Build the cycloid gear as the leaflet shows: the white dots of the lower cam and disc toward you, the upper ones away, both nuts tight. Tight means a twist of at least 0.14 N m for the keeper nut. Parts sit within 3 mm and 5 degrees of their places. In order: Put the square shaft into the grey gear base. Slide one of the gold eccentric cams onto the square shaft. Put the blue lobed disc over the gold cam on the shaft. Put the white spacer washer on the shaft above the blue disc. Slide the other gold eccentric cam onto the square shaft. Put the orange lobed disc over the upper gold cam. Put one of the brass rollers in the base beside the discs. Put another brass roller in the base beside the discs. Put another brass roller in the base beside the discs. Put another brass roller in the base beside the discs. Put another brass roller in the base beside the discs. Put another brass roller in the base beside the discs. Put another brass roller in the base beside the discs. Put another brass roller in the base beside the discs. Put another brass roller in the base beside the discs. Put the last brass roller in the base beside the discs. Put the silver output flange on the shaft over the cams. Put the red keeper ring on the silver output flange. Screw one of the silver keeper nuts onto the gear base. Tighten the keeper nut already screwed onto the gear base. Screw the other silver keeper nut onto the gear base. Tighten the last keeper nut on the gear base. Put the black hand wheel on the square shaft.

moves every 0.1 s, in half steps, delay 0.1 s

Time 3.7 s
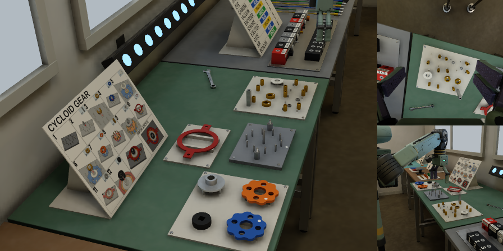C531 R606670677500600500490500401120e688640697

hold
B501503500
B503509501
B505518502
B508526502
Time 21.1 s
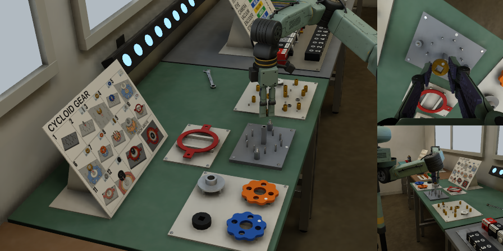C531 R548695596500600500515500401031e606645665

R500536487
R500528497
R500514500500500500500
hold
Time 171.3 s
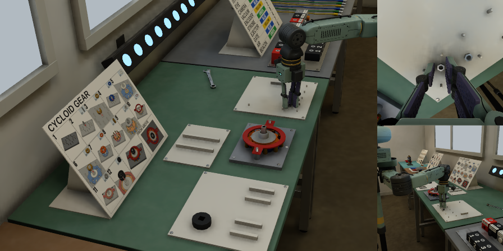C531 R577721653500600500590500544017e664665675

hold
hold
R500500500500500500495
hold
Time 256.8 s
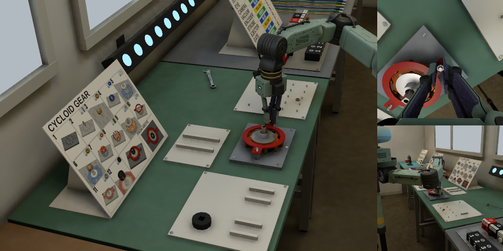C531 R555713613500600500590500544011e621665674

R503500500499594498500e502484499
R504500499499602498500
R505500496500602500500e500480497
R502500496500602500500e499474496
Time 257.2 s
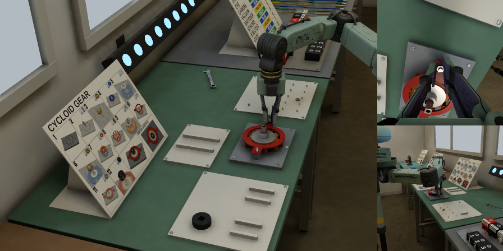C531 R555713614500600500599500484013e622662674

R502500499499600498500
R503500500499604498500e503476497
R503500497499604498500
R500498497500604500500
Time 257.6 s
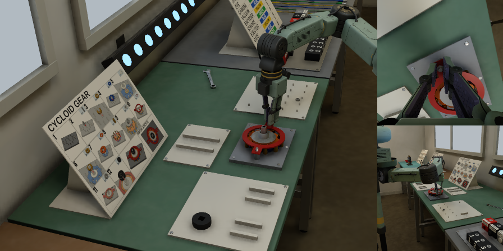C531 R555713614500600501561501421012e622657674

R500498497500602500500e503474497
R502498499498602501500
R502498499498602501500e509474498
R502498499499604498500
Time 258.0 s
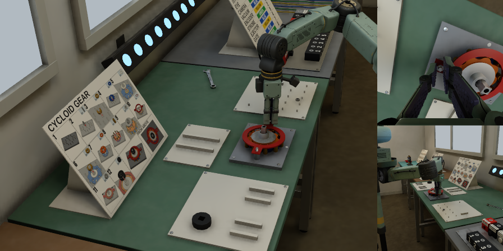C531 R555713614500600501490501401012e623652673

R499498498500602500500e505470496
R499498498500582500500
R502498499498566501500
R502498499498558501500
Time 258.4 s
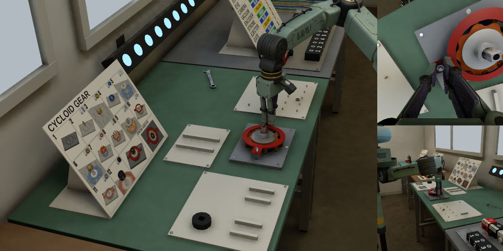C531 R555713614500600501428501431012e623647672

R502498499500554500500e505478496
R502498499500554500500
R500498500500556500500
R500498500500558500500
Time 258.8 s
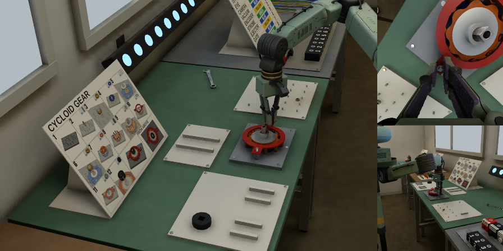C531 R555713613500600501406500467011e624643671

R500498500500554500500
R498498501500534500500
R500498500
hold
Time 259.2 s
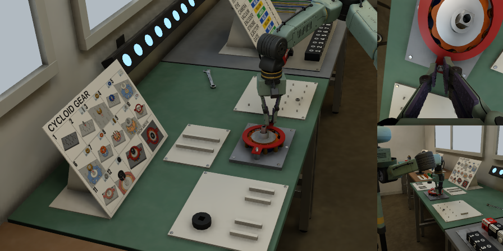C531 R555713613501600500400501501011e624641671

hold
R500498500500502500515
R500498500500502500508
hold
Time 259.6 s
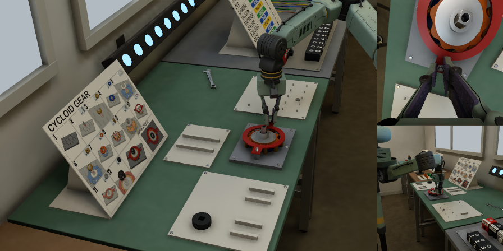C531 R555713613501600500400501503013e624641671

hold
hold
hold
R500500500500488500500e503498500
R500500500500466500500
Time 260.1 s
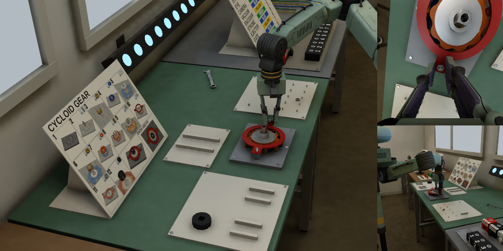C531 R555713613501600500400501503020e624641671

R500500500500440500500
R500502500500416500500e498522507
R499502498500402500500
R500500500500398500500
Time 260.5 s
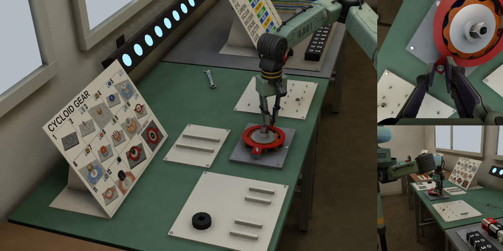C531 R555713613500600500408500461020e624644671

R500500500500398500500e498528507
R500500500500398500500
R500500500500396500500e498522504
R500500500500398500500
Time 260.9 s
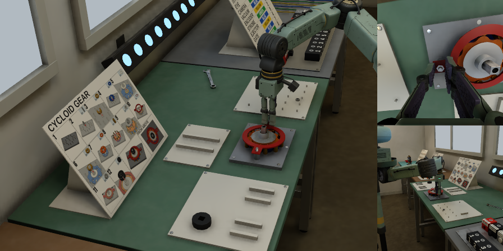C531 R555713613500600500462500407020e623651673

R500500500502396499500
R500500500502396499500e494520502
R500500500500398500500
R500500500500396500500e496522501
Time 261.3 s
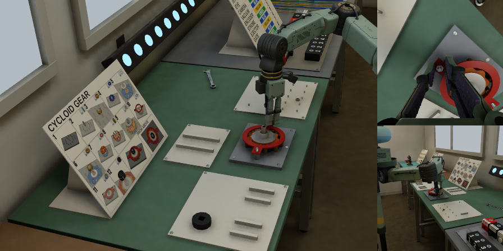C531 R555713613500600501538500408020e622656674

R500500500500398500500
R500500500500396500500e494520500
R500500500500396500500
R500500500502396499500e494512500
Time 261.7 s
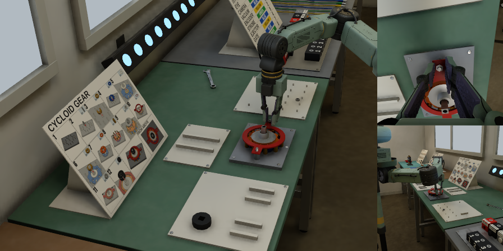C531 R555713613500600500592500461020e622661674

R500502500502398499500
R500500500500398500500e497516500
R500500500500396500500
R500500500500396500500e496510498
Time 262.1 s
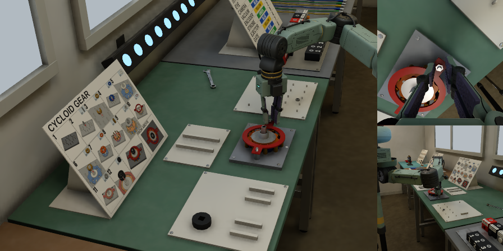C531 R555713613500600500592500538020e621664674

R499500498500396500500e502478499
R500500500500398500500e506478500
R501500502500408500500
R500500500499428498500e497510500
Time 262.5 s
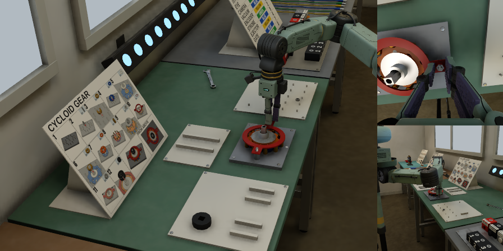C531 R555713613500600501539500592020e621663674

R499500498500456500500
R500500500500480500500
hold
hold
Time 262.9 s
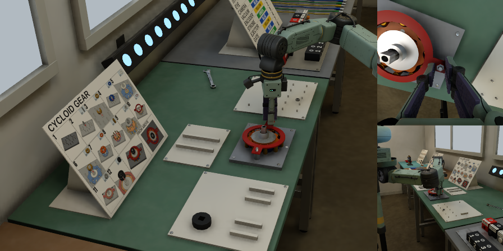C531 R555713613500600500503500600020e621665674

R500500500500502500480
hold
hold
hold
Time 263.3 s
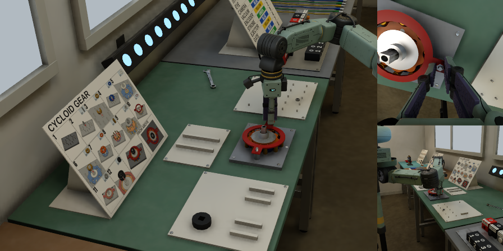C531 R555713613500600500503500600013e621665674

hold
hold
hold
hold
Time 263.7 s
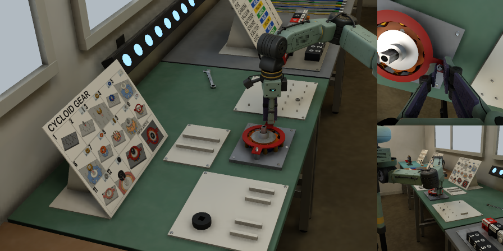C531 R555713613500600500503500600012e621665674

R500500500500502500500
R500500500500520500500
R500500500500544500500
R500500500500572500500e502484499
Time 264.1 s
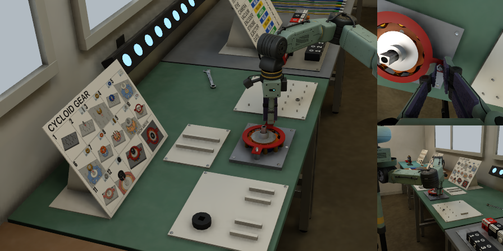C531 R555713613500600500509500600012e621665674

R501500502500592500500
R501500502500602500500e504480499
R501500502502602499500
R503500500502604499500e500476497
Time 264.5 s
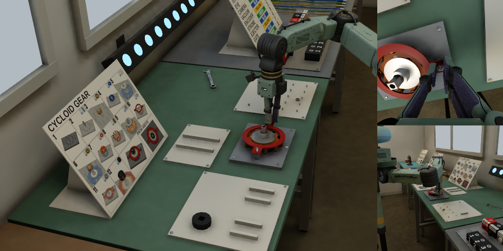C531 R555713613500600499566501575012e622661674

R503500500502604499500
R503500500500604500500e507474499
R504500499500604500500
R503500497499602498500e502476496
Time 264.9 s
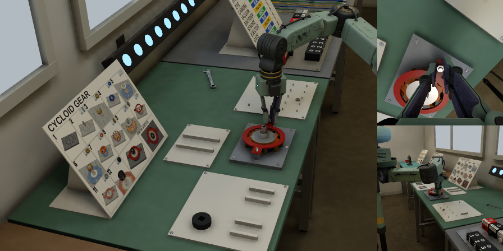C531 R555713614499600500600500507013e622657674

R502498496499606498500
R502498496500604500500e502474496
R502498499500602500500
R503498497499604498500e503470495
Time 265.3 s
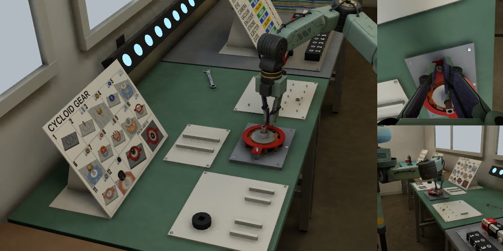C531 R555713614500600501577501436012e623652673

R500498497499604498500
R500498497500602500500e502470493
R503498497500598500500
R502498499500584500500e503476495
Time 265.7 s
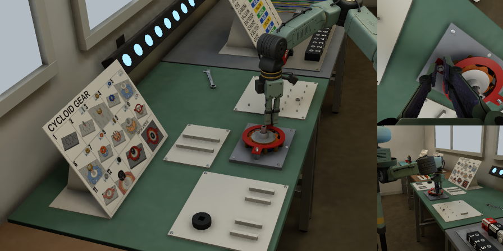C531 R555713613500600501511501401012e623646672

R502498499498566501500
R502498499498560501500e505478493
R499498498499558498500
R499498498499558498500e499494498
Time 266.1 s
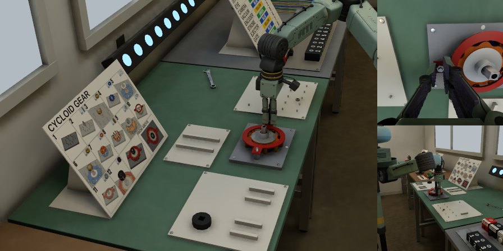C531 R555713613500600501458500409012e624641671

R499498498498556501500e500518506
R502498499500554503500
R502498499500552500500
R502498499500532500500
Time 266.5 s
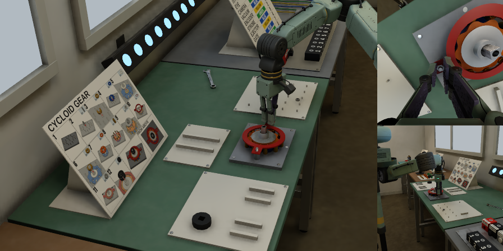C531 R555713614500600500424500435012e624641671

hold
hold
R502498499500498500515
R502498499500498500509
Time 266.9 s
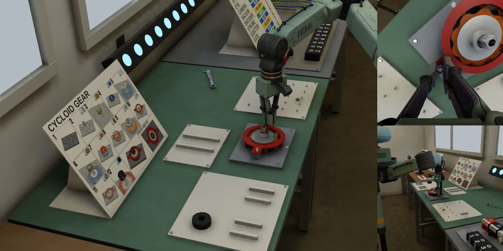C531 R555713613500600500415500447011e624641671

hold
R500500500
R498498501
R500488500
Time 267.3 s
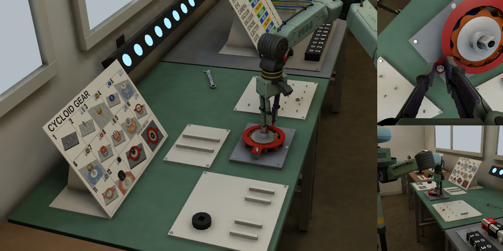C531 R555713613500600500415500447020e624640670

R500474500
R503458503500498500500
R508452512500494500504
R520468533499486498500
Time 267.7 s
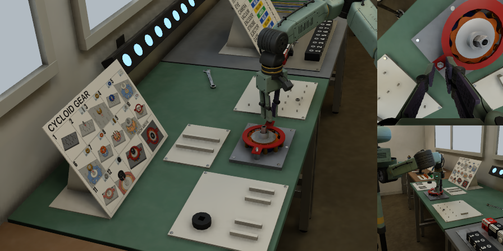C531 R555707614500600500416500446020e625639670

R531490555499478498500
R547500576500470500500e585524517
R557502591500462500500e604528514
R562502600502460499500
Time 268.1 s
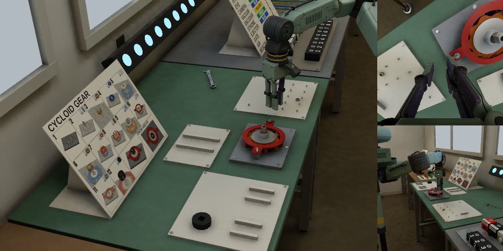C531 R562703625500600500426500433024e639641673

R560502601502458499500
R560504601502458499500e595534495
R559504597502460499500
R554506588502464499500
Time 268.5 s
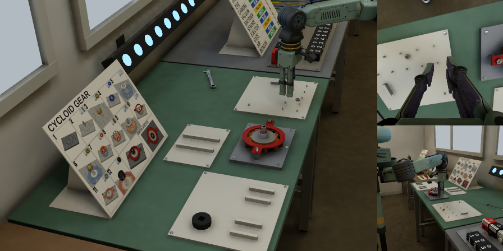C531 R576703646500600500450500414024e662650673

R543514571502470499500
R529534549502480499500
R514552525502490499500e519526497
R505550509e507516499
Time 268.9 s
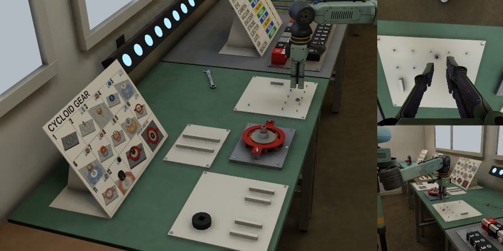C531 R586707662500600500470500405024e675658671

R501536502
R499516498
R499506498
hold
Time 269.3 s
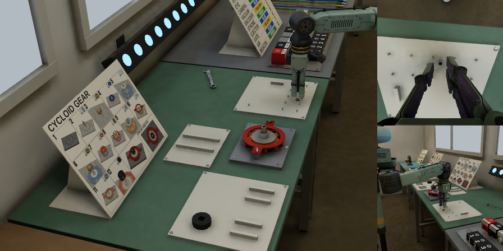C531 R586715663500600500472500404024e676661671

hold
R500506500
R500516500
R500522500
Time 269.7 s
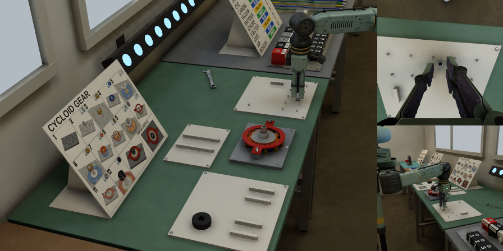C531 R586716663500600500472501404024e676661671

R500524500
R500520500
R500512500
hold
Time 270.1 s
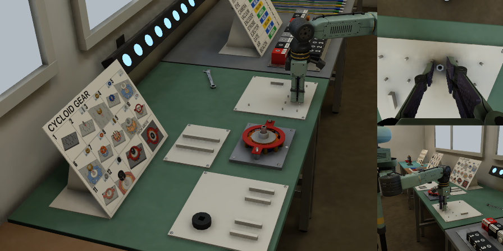C531 R586721663500600500472500404024e676664671

hold
R500500500500500500483
hold
hold
hold
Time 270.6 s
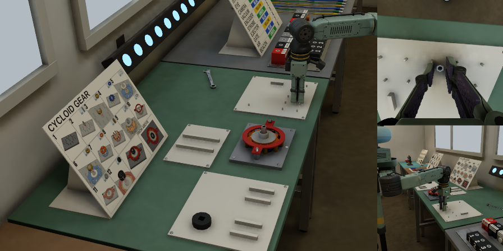C531 R586721663500600500472500404019e676664671

hold
hold
hold
hold
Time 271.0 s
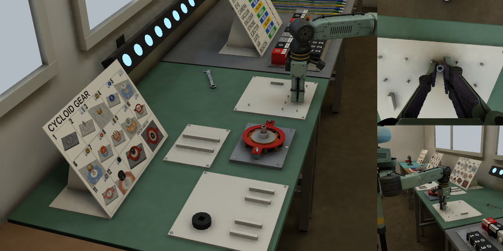C531 R586721663500600500472500404012e676664671

R500500500500500500504
hold
hold
hold
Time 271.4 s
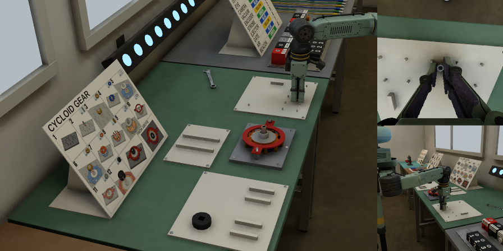C531 R586721663500600500472500404011e676664671

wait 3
R500502500
hold
hold
R500488500
R500472500
R500446500e499470498
R499424498500498500500e496460498
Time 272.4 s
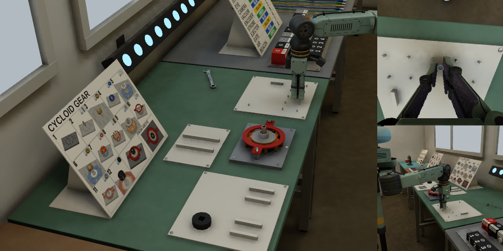C531 R586717663500600500472500404011e676663671

R496416493500490500500e490456498
R491424484500476500500e484464500
R482450463499450498500e470482508
R473478447499428498500e458492512
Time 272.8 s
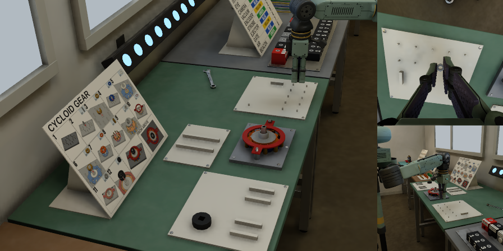C531 R585700660500600501485501401011e674654671

R467494436500414500500e457474508
R467498434500410500500e450482509
R467500434500410500500e441508514
R465502435497408500500e436518515
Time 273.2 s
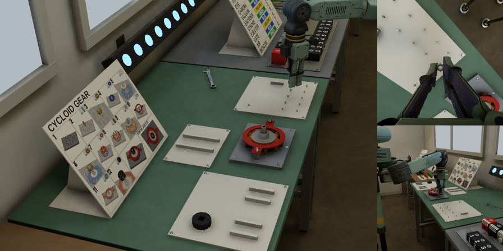C531 R578698647500600501547501412011e664650673

R467502434497408500500e431518512
R468500435500412500500e434492503
R467500434500410500500e436478499
R467500434500408500500e431492499
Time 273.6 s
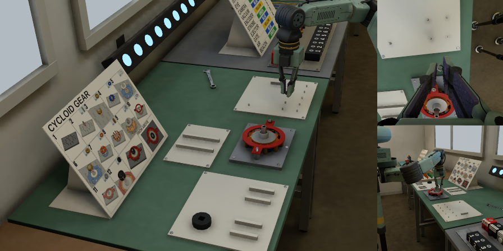C531 R570698632500600501593500463011e650652675

R467502436498410501500e428510499
R465500435497408500500e421518497
R467500434499410498500e417516492
R467502434500410500500e420508487
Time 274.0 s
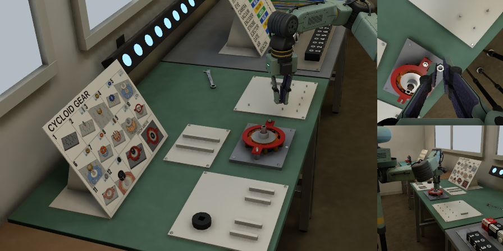C531 R563699618501600500595499531011e633652675

R467500434498408501500e431484480
R468500435498410501500e432484476
R468500435498412501500e425506474
R465500435498410501500e423516471
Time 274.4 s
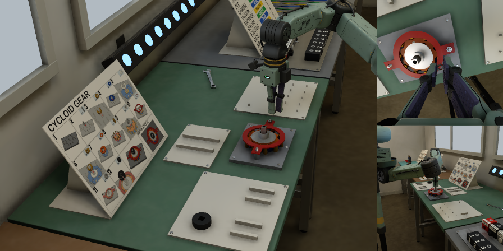C531 R555699603500600501553499585011e616651671

R465500435500410500500e422516467
R467500434500408500500e431492462
R467500434500408500500e439478460
R469500437498410501500e441494459
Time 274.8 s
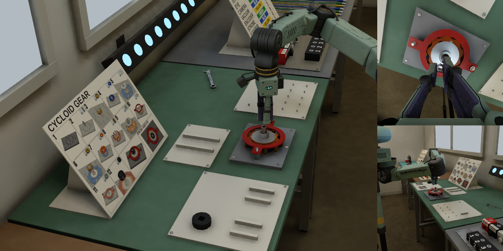C531 R548699589501600501487499599011e599652664

R468502438498414501500e439516460
R469508442498420501500e444520459
R479526457500440500500e460524471
R489542475500466500500e478528487
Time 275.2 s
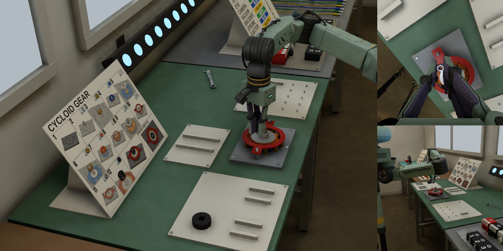C531 R541700576501600500431500573011e586653654

R495544491498486501500e494526500
R499536498e501520504
R500516500e501506502
R500504500500500500500
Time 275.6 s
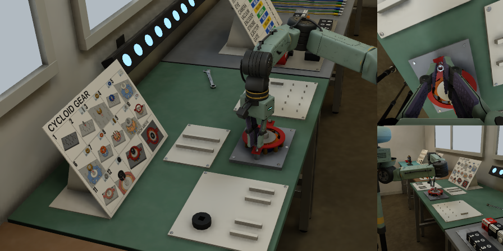C531 R540709574500600500424500565011e583658652

hold
hold
R503504503
R504508505
R503510503
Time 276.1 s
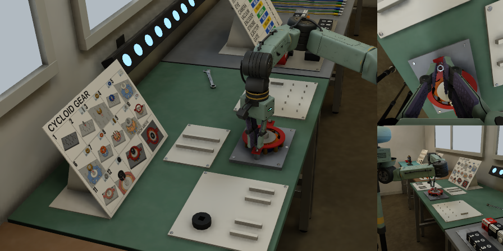C531 R540709574500600500424500565011e583659653

R501510502
R500510500
R500512500500504500500
R500514500500522500500
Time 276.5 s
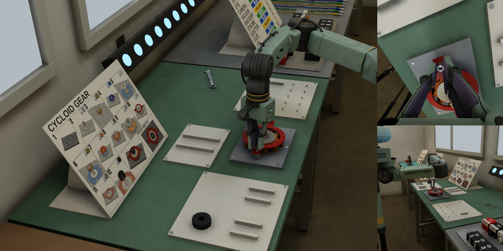C531 R541710574500600500424500565011e583660653

R500512500502546499500
R500512500502576499500e499486496
R499512498502600499500e500480497
R498512501500606500500e503486500
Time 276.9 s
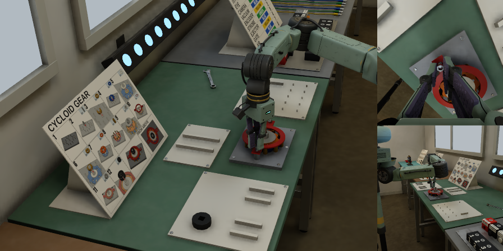C531 R541710574500600500450500587011e584658653

R500504503502610499500e503482500
R500502503502610499500
R500502503502610499500e503476497
R500502503502608499500
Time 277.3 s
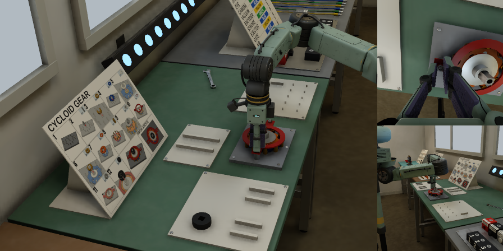C531 R540712574500600500529500596011e584655653

R500502503502610499500e504476499
R500502503502610499500
R500502503503608500500e505472496
R501502502502610499500
